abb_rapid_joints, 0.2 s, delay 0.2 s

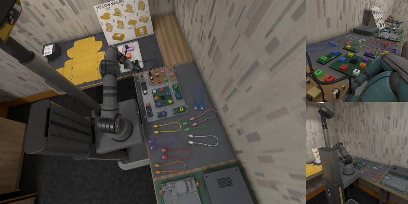R joints -69 53 24 76 125 -105 18, 254 387 109, 66 -2 -76, 11 -99 12, 5, tips 13 26 104, 14 48 105, 6 37 55. Torso joints 530. Base. Camera 307 -238 903, -2 41 -91, 97 -22 -12
MoveAbsJ [-68.6,53.5,23.9,75.5,124.8,-104.8,18.5], vmax, fine, tool0;
g_MoveTo 4.9;
Set_thumb [13.4,25.5,104.2];
Set_index [13.8,48.5,105.5];
Set_middle [5.5,37.5,55.5];
Set_torso [530.0];
Set_base [0.0,0.0,0.0];

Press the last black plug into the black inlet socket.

MoveAbsJ [-69.5,59.1,23.8,72.1,127.9,-101.2,29.2], vmax, fine, tool0;
g_MoveTo 0.0;
Set_thumb [13.8,30.0,103.1];
Set_index [14.4,43.6,104.0];
Set_middle [5.5,37.5,55.6];
Set_base [-0.1,0.0,0.0];
